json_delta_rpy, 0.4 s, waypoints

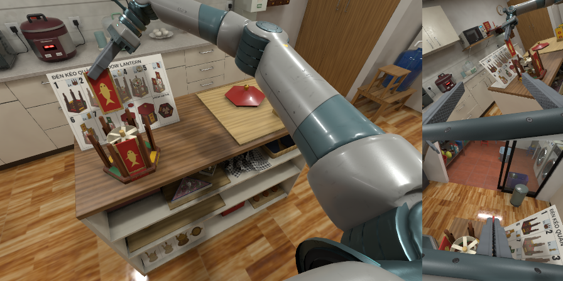R 763 20 324, -4 79 -61, 100 4 0, 3. L 464 476 292, 75 -66 -7, -64 -70 -31, 128. Base. Head -28 45. Camera 127 -36 583, 63 -33 -70, -46 -89 0

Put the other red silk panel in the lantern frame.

{"right": {"position": {"x": 0.4, "y": -0.2, "z": -100.8}, "rotation": {"roll": 0.1, "pitch": 0.0, "yaw": 0.1}, "grip": 0.00}, "left": {"position": {"x": 0.3, "y": -0.3, "z": 0.0}}, "base": {"forward": 0.0, "left": 0.1, "turn_left": 0.0}}
